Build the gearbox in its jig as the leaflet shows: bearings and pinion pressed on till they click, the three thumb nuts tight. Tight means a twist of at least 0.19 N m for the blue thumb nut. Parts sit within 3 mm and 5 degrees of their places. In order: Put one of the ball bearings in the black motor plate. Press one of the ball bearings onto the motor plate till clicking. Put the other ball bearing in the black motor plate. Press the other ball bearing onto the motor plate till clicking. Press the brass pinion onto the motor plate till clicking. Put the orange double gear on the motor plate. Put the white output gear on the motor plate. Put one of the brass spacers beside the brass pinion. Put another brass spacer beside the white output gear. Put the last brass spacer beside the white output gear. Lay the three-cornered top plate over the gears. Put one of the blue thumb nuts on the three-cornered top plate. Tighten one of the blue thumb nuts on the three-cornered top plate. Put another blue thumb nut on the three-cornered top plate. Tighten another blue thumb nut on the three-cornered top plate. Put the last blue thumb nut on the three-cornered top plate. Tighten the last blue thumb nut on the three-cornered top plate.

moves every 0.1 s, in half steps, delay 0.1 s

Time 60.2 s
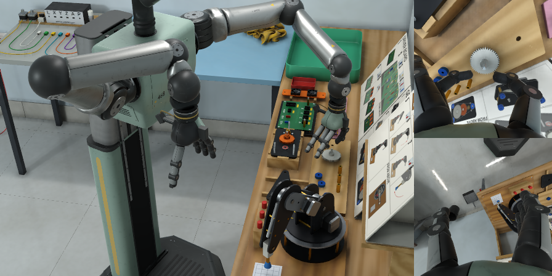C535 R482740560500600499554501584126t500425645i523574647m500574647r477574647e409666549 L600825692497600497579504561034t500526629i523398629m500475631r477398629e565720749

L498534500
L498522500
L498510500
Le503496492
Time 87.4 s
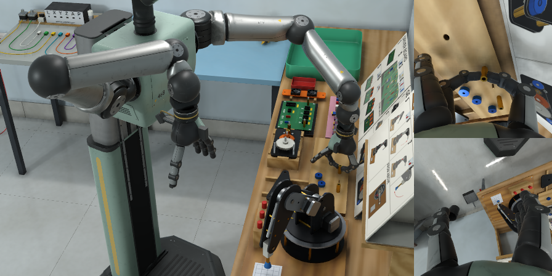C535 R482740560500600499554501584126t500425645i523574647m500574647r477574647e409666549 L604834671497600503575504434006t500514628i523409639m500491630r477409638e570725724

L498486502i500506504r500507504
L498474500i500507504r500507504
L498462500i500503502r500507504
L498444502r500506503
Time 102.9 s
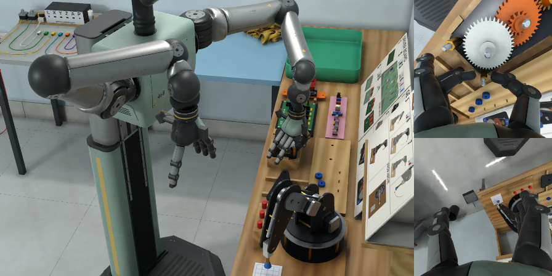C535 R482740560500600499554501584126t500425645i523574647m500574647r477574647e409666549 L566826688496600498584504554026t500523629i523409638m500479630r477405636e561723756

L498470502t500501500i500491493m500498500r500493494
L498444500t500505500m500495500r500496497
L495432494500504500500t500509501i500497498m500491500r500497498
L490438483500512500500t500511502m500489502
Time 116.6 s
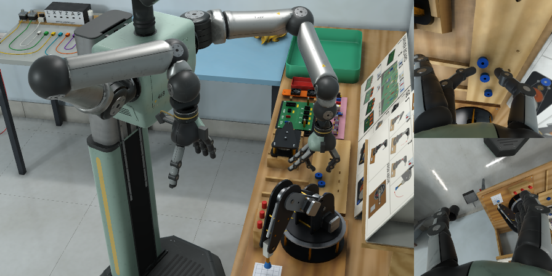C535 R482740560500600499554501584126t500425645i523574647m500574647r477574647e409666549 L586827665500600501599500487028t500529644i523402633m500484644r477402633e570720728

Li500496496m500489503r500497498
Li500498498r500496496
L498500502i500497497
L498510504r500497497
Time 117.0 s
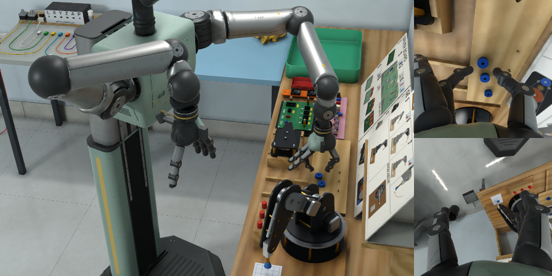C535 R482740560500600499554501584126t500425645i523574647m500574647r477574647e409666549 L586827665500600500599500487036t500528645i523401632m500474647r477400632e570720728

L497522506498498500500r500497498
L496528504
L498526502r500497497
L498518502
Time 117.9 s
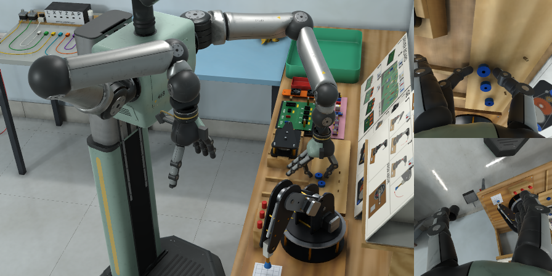C535 R482740560500600499554501584126t500425645i523574647m500574647r477574647e409666549 L585834666500600500599500488037t500528645i523400632m500474647r477397629e570724728

hold
L500498502
hold
L498498502
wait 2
L498498500t500499500i500497498m500502500
L498498498t500495500m500505500
Lt500492500m500509500
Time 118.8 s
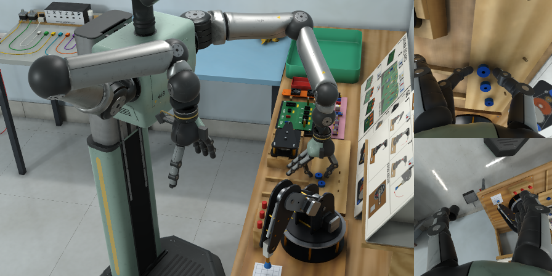C535 R482740560500600499554501584126t500425645i523574647m500574647r477574647e409666549 L585834666500600500599500488036t500527645i523399631m500474647r477397629e570724728

Lt500489500m500510500
Lt500497499i500501500m500506498r500501501
Lt500492497i500505504m500514495r500505504
Lt500487495i500506505m500522490r500506505
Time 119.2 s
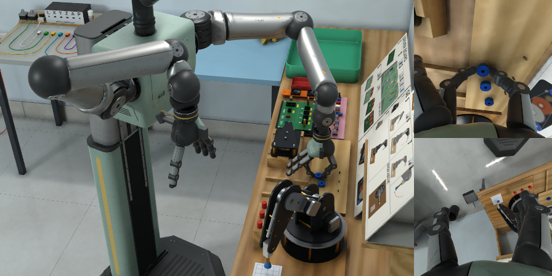C535 R482740560500600499554501584126t500425645i523574647m500574647r477574647e409666549 L585834666500600500599500488022t500521645i523399630m500481646r477398629e570724728

Lt500485494i500506505m500522490r500506505
Lt500485495i500506505r500506505
Li500507505m500521491r500506505
Li500507504r500507505
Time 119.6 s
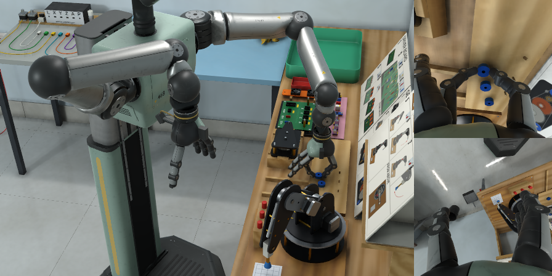C535 R482740560500600499554501584126t500425645i523574647m500574647r477574647e409666549 L585834666500600500599500488019t500520644i523406636m500484645r477405635e570724728

Li500507504r500507504
Li500507504r500507504
Li500507504r500507504
Lt500485494i500506503r500507504
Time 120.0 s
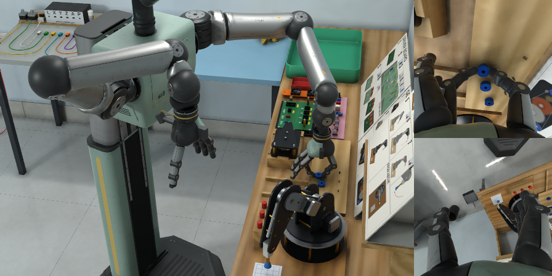C535 R482740560500600499554501584126t500425645i523574647m500574647r477574647e409666549 L585834666500600500599500488019t500520644i523414641m500483646r477413641e570724728

L498492500i500506503r500507503
L498482504500496498500i500505503
L492468521500470500500r500504502
L486458540500440502500
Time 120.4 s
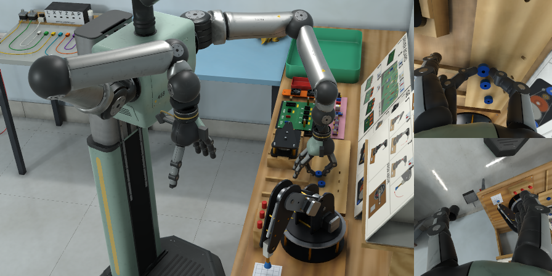C535 R482740560500600499554501584126t500425645i523574647m500574647r477574647e409666549 L585832667500600500600500492019t500520644i523421644m500483646r477421644e570723729

L481458558500414502500
L479464570500398502500e481494574
L477470575500392502500e477492575
L477470573500392502500
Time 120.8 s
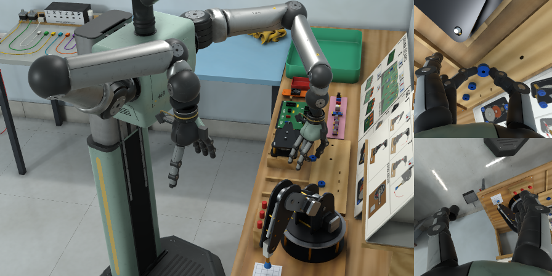C535 R482740560500600499554501584126t500425645i523574647m500574647r477574647e409666549 L580822681501600499577500564019t500520644i523422645m500483646r477422645e565721748

L475470575502390502500
L475468575502390502500
L477468573500390502500
L477470573500390502500e458492566
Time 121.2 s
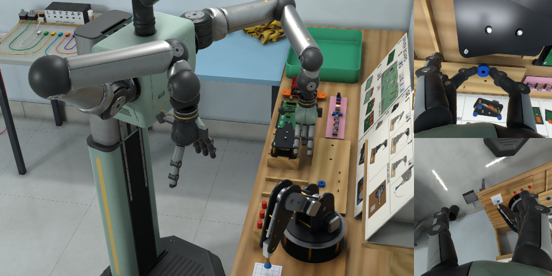C535 R482740560500600499554501584126t500425645i523574647m500574647r477574647e409666549 L576817696501600500514500599019t500520644i523422645m500483646r477422645e559721761

L475470573500390504500e454492563
L477470573500390502500e450496563
L477470573500390502500
L476470569500396502500
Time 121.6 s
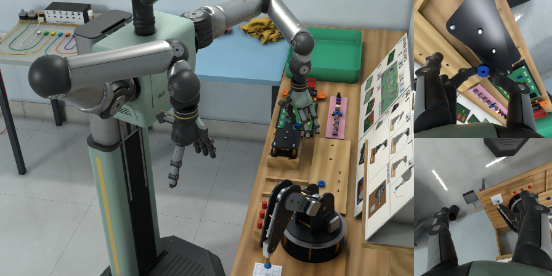C535 R482740560500600499554501584126t500425645i523574647m500574647r477574647e409666549 L571810712501600500436501576019t500520644i523422645m500483646r477422645e548720776

L483480548500428502500
L490490523500464500500
L493494513502478500500
L495494509502484502500
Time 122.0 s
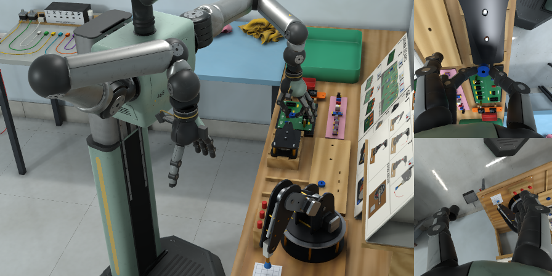C535 R482740560500600499554501584126t500425645i523574647m500574647r477574647e409666549 L568807721501600500407501537019t500520644i523422645m500483646r477422645e538720785

L497496506500490502500
L498498504500494500500
hold
hold
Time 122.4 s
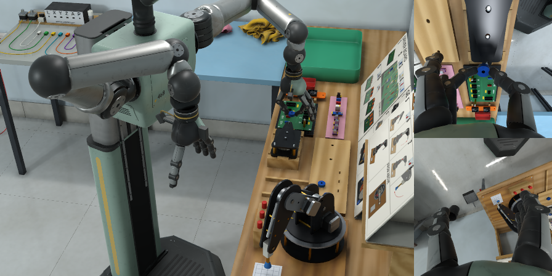C535 R482740560500600499554501584126t500425645i523574647m500574647r477574647e409666549 L568806722500600500405500532019t500520644i523422645m500483646r477422645e537720785

hold
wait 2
R496498500 L496498500
R496496500
R498494500
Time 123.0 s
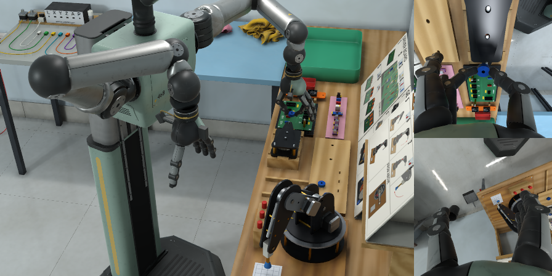C535 R482740560500600499554501584126t500425645i523574647m500574647r477574647e409666549 L567806722500600501405500532019t500520644i523422645m500483646r477422645e537720785

R498494500e504494500 Le502494498
R498494500e502492498
R498494500e502492498
R496494500e502494500
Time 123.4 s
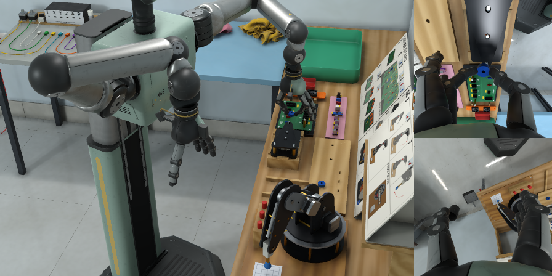C535 R482739560500600499554501584126t500425645i523574647m500574647r477574647e409665549 L567806722500600501405500532019t500520644i523422645m500483646r477422645e537719785

R496492500e502494500
R496490500e502492500
R498490500e502490500
R498490500e502490500
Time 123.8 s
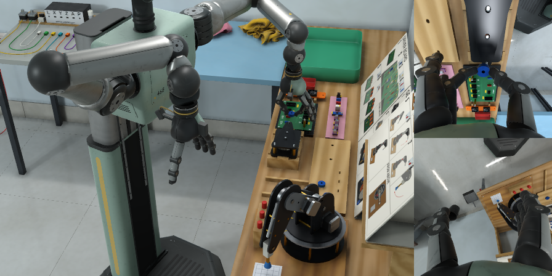C535 R482737560500600499554501584126t500425645i523574647m500574647r477574647e409663549 L567806722500600501405500532019t500520644i523422645m500483646r477422645e538718785

R498488500e502488500
R496488500e502488500
R496490500e502490500
R498488500e502490500
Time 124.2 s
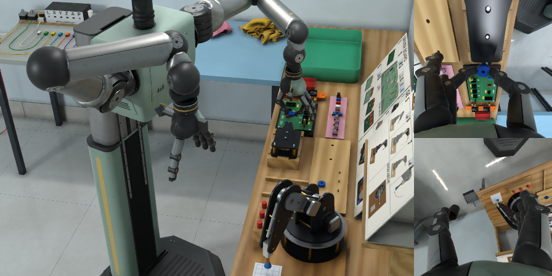C535 R482735560500600499554501584126t500425645i523574647m500574647r477574647e409661549 L567806722500600501405500532019t500520644i523422645m500483646r477422645e538715785

R498488500e502488500 Le504488498
R498488500e502488500
R496488500e502488500 L500498498e504488498
R496488500e502488500 Le504490498
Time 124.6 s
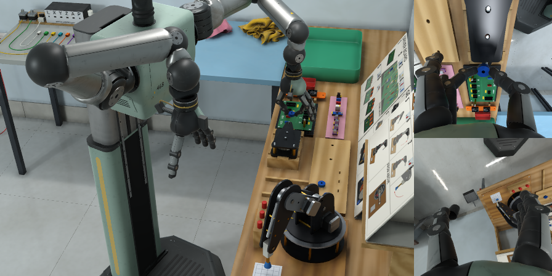C535 R482733560500600499554501584126t500425645i523574647m500574647r477574647e409659549 L567806722500600501405500532019t500520644i523422645m500483646r477422645e538713785

R498488500e502488500
R498488500e502488500
R496488500e502488500
R496488500e502490500
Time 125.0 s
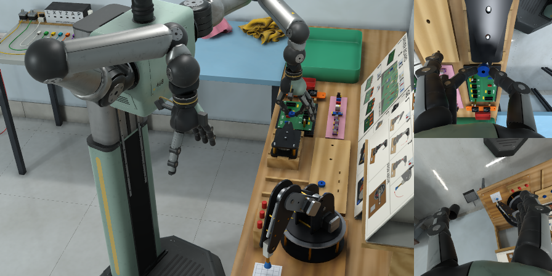C535 R482730560500600499554501584126t500425645i523574647m500574647r477574647e409656549 L568806722500600501405500532019t500520644i523422645m500483646r477422645e539711784

R498488500e502490500 Lm500520492
R498490500e502490500
R496490500e502490500
R496490500e502492500
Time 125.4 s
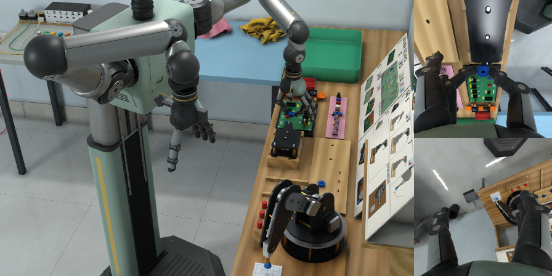C535 R482728560500600499554501584126t500425645i523574647m500574647r477574647e409653549 L567806722500600501405500532019t500519644i523422645m500483646r477422645e539709784

R498492500e502492500
R498494498e502492500
R498494498e502494500
R496494500e502496500
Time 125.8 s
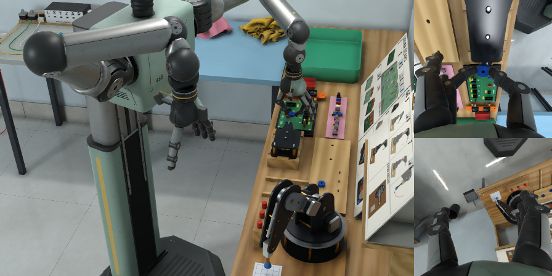C535 R482726560500600499554501584126t500425645i523574647m500574647r477574647e409652549 L567806722500600501405500532019t500519644i523422645m500483646r477422645e540708783

R496494500e502496500
Re502496500
R498496500
hold
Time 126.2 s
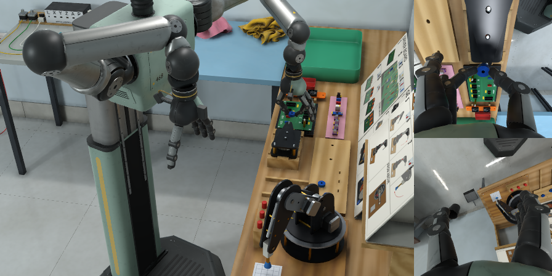C535 R482726560500600499554501584126t500425645i523574647m500574647r477574647e409651549 L567806722500600501405500532019t500519644i523422645m500483646r477422645e540707783

hold
hold
L495492509500488498500
L494488517500478498500
L493492513500484500500
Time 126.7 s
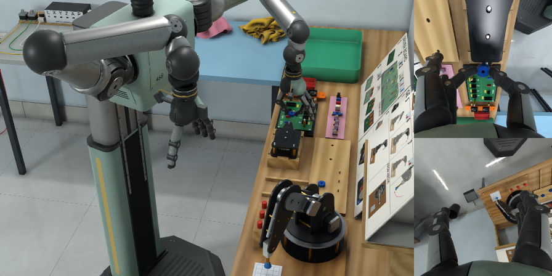C535 R482725560500600499554501584126t500425645i523574647m500574647r477574647e409651549 L567806722501600501404501528019t500519644i523422645m500483646r477422645e539707784

L496496504
hold
hold
hold
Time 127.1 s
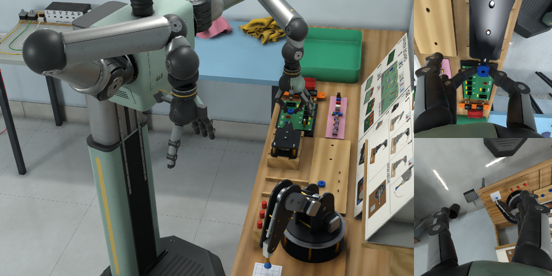C535 R482725560500600499554501584126t500425645i523574647m500574647r477574647e409651549 L567805724501600501402501522019t500519644i523422645m500483646r477422645e537707785

hold
hold
L494514503
L492532503
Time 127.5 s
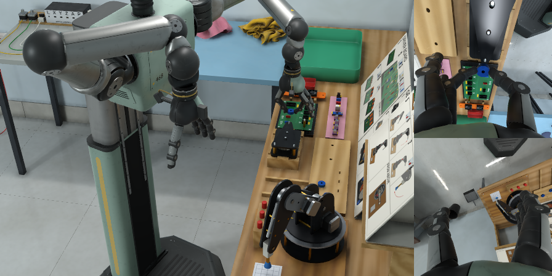C535 R482725560500600499554501584126t500425645i523574647m500574647r477574647e409651549 L567805724501600501402501522019t500519644i523422645m500483646r477422645e537707785

L494538503
L496534500
L498524500
L498512500
